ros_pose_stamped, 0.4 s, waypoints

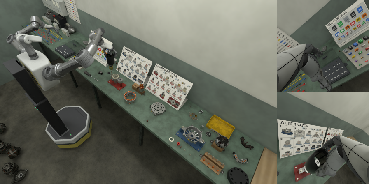R 575 -372 356, 0 1 -100, 65 -76 -1, 70, tips 11 6 134, 26 92 135, 7 93 135, -11 46 60. L 432 456 305, 0 0 -100, -100 0 0, 104, tips 9 10 133, 25 -112 135, 6 -113 135, -11 -113 131. Base. Camera -186 -1386 1254, 50 42 -76, 66 -75 2
right_pose: {position: {x: 0.5751, y: -0.3720, z: 0.3563}, orientation: {x: -0.938, y: -0.348, z: -0.001, w: 0.005}}
right_gripper: {position: 0.0704}
right_thumb: {thumb_x: 0.0113, thumb_y: 0.0060, thumb_z: 0.1339}
right_index: {index_x: 0.0261, index_y: 0.0921, index_z: 0.1355}
right_middle: {middle_x: 0.0066, middle_y: 0.0932, middle_z: 0.1355}
right_ring: {ring_x: -0.0109, ring_y: 0.0463, ring_z: 0.0599}
left_pose: {position: {x: 0.4318, y: 0.4563, z: 0.3052}, orientation: {x: -0.707, y: 0.707, z: -0.001, w: 0.001}}
left_gripper: {position: 0.1037}
left_thumb: {thumb_x: 0.0088, thumb_y: 0.0099, thumb_z: 0.1331}
left_index: {index_x: 0.0249, index_y: -0.1125, index_z: 0.1348}
left_middle: {middle_x: 0.0065, middle_y: -0.1126, middle_z: 0.1353}
left_ring: {ring_x: -0.0114, ring_y: -0.1133, ring_z: 0.1313}
base: {forward: 0.0000, left: 0.0000, turn_left: 0.000}

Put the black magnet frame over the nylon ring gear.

right_pose: {position: {x: 0.5770, y: -0.4156, z: 0.3402}, orientation: {x: -0.961, y: -0.277, z: 0.000, w: 0.000}}
right_gripper: {position: 0.0557}
right_thumb: {thumb_x: 0.0143, thumb_y: 0.0430, thumb_z: 0.1279}
right_index: {index_x: 0.0247, index_y: 0.0738, index_z: 0.1337}
right_middle: {middle_x: 0.0068, middle_y: 0.0747, middle_z: 0.1314}
right_ring: {ring_x: -0.0109, ring_y: 0.0464, ring_z: 0.0599}
left_pose: {position: {x: 0.4316, y: 0.4571, z: 0.3052}, orientation: {x: -0.707, y: 0.707, z: 0.000, w: -0.001}}
base: {forward: -0.0001, left: 0.0007, turn_left: 0.000}
